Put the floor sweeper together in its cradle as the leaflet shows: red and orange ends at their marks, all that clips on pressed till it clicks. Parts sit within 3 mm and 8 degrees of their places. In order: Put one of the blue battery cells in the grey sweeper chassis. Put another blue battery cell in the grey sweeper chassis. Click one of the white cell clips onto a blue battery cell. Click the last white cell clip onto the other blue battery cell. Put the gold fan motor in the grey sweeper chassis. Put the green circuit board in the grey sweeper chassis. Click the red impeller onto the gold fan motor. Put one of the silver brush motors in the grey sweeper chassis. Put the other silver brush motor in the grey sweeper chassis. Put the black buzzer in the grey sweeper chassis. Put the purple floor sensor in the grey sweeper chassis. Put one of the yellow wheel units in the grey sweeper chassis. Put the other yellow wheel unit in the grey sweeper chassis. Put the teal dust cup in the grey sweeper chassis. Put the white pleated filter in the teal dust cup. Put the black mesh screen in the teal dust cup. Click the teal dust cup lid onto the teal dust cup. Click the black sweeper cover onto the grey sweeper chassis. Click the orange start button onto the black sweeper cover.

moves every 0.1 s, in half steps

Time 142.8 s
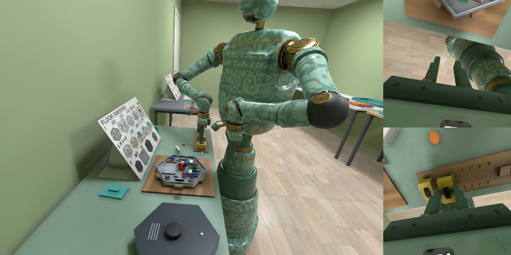C522 R521612487500600500504500600029e482537544 L549600414502600501503499600032e586527356

R469444430
R458458406
R451474391
R446488387499502498500
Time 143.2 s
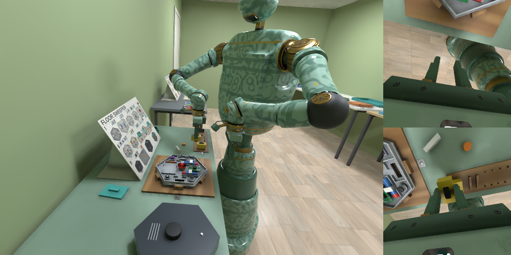C522 R511604466500600501504499600029e478532529 L549600414502600501503499600032e586527356

R446498387
R447506389
R452516397
R461526415
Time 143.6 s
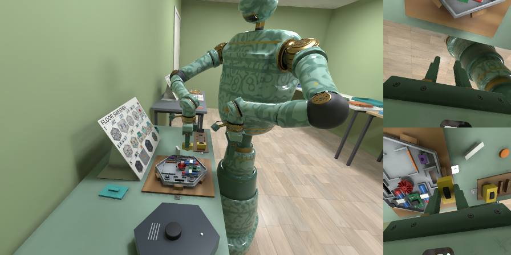C522 R500607443502600502504498600029e481532511 L549600414502600501503499600032e586527356

R471534440
R483536470498500504500
R492528488
hold
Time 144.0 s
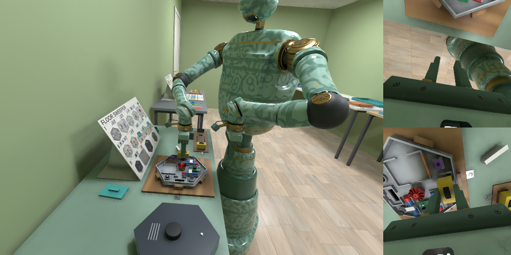C522 R497613436500600501504499600029e486535503 L549600414502600501503499600032e586527356

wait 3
R501500502
hold
R501500502
hold
R501500502
hold
hold
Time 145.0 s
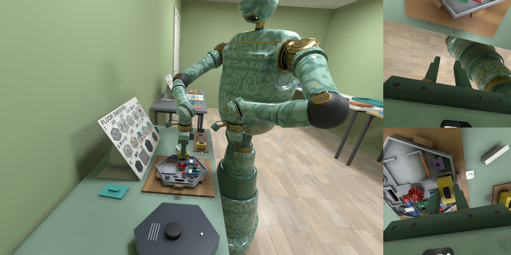C522 R497613437500600501504499600029e486535504 L549600414502600501503499600032e586527356

R498506501
R497512499
R497512499498500501500
R497506499
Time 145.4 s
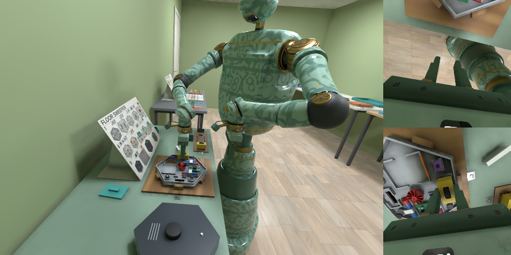C522 R497615437500600501504499600029e487536504 L549600414502600501503499600032e586527356

R500504500
hold
R503500501
R503500501
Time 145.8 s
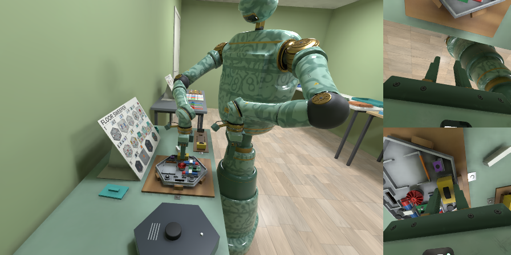C522 R497616437499600500504500600029e487537504 L549600414502600501503499600032e586527356

R500506500
R500512500
R500510500
hold
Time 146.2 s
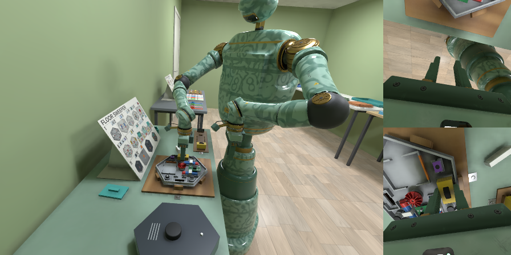C522 R497618436500600500504500600029e488537503 L549600414502600501503499600032e586527356

hold
R499502503500500500510 L492502517500500500514
R499500503500500500505 L483506540
R499482503 L474510562
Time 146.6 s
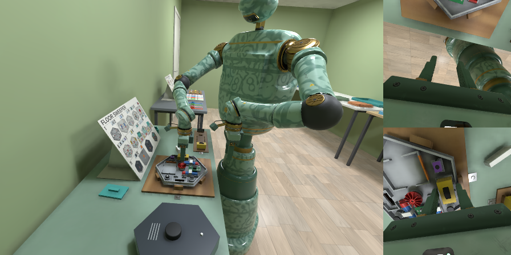C522 R497618437500600501504499600039e487537503 L548601416502600501503499600046e582529358

R499456503 L466514580
R495430508500504500500 L460516596
R489414519500508500500 L455516606
R471412543500516500500 L454516609
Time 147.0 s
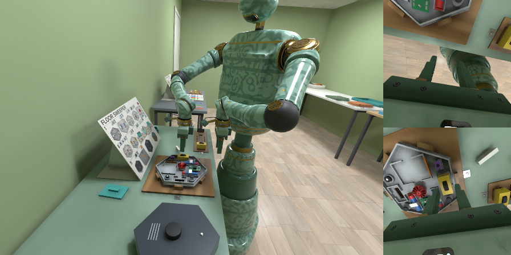C522 R496604438499600500507500600034e482531507 L539605437502600500503500600046e564537372

R457420569502524499500 L454518609501498502500
R444440589501532497500 L454518609
R437464598501536497500 L455518606
R434482603502538499500 L460514596
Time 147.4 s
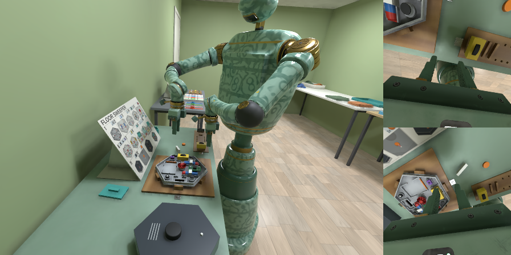C522 R484591456500600500528500596034e473521526 L528609461502600500502500600046e550543393

R433494606502538499500 L468512578
R431498607502538499500 L475508557
R431500607502538499500 L484506537
R434500603500538500500 L492502517
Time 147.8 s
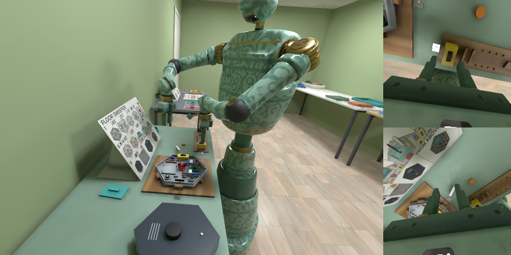C522 R471591476500600500551500586034e473517548 L523611473502600500502500600046e546545407

R433500606500538500500
R433500606500536500500 L500500500
R434502603500536500500
R434510603500538500500
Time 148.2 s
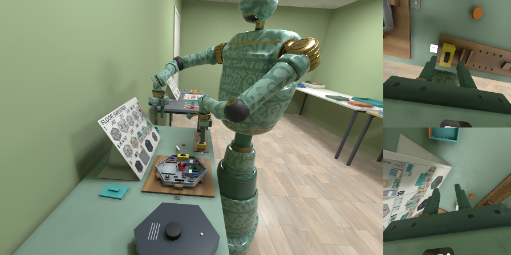C522 R455591501501600499576500565034e478514566 L522612475501600501502499600046e545545407

R435520602500536500500
R441542593500534500500
R447564580500530500500
R464576555500520500500
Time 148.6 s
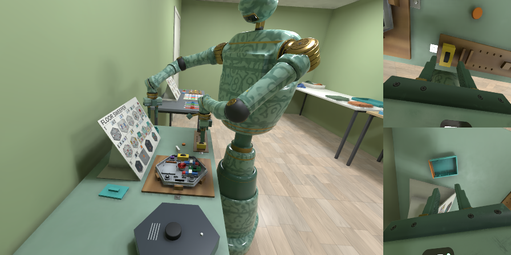C522 R441600521501600499590499544034e482515572 L522612475501600501502499600046e545545407

R480578532501510502500
R492562513501504502500
R498544504501502502500
R502522499
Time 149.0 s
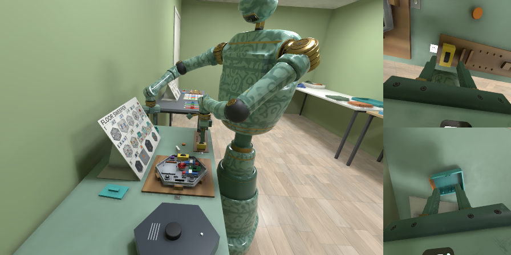C522 R438614526501600499592499539034e482521569 L522612475501600501502499600046e545545407

R502506499
hold
hold
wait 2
R501498497
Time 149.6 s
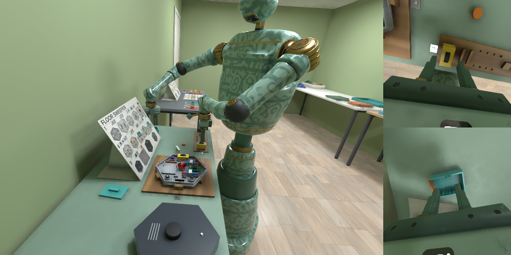C522 R439614526501600499592499539034e482521569 L522612475501600501502499600046e545545407

hold
hold
hold
R502500499500500500540 L499520498499500498500
R502500499500500500540 L499538498
